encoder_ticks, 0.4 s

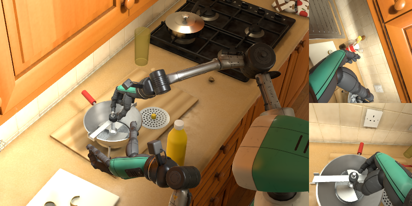R joints -22 128 45 104 -99 63 -78, 617 -262 136, 29 30 -91, 71 -70 0, 15, tips 15 25 124, 15 65 125, 7 45 63, -10 43 56, -22 42 51. L joints 102 42 -31 117 61 -91 145, 511 105 415, 56 -83 -5, -74 -53 41, 96, tips 15 12 123, 21 -106 124, 4 -106 125, -13 -107 122, -28 -104 102. Torso joints 170. Base. Camera 240 917 1307, 15 -72 -67, -97 -25 5
1793,3504,2558,3235,927,2761,1165,15,15,25,124,15,65,125,7,45,63,-10,43,56,-22,42,51,3204,2525,1700,3381,2739,1011,3703,96,15,12,123,21,-106,124,4,-106,125,-13,-107,122,-28,-104,102,170,0,0,2048

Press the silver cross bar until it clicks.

1768,3575,2554,3117,995,2820,1031,22,15,20,124,15,73,125,7,44,69,-10,41,63,-21,39,55,3205,2525,1700,3381,2739,1011,3703,96,15,12,123,21,-106,124,4,-106,125,-13,-107,122,-28,-104,102,170,0,0,2048
